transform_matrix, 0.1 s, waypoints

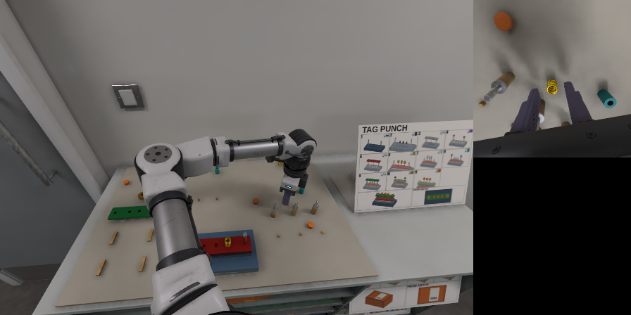R 679 -219 929, -1 0 -100, 87 -50 -1, 35. Base. Head -5 39. Camera 255 -7 1460, 78 -7 -63, -8 -100 0
matrix: 0.501 0.866 -0.007 0.679 0.866 -0.501 0.002 -0.219 -0.002 -0.007 -1.000 0.929; gripper: 0.035
base: 0.000 0.000 0.000
head: -0.084 0.679

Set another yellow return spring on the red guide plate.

matrix: 0.501 0.865 -0.008 0.678 0.865 -0.501 0.001 -0.219 -0.003 -0.007 -1.000 0.907
base: 0.001 -0.001 0.000
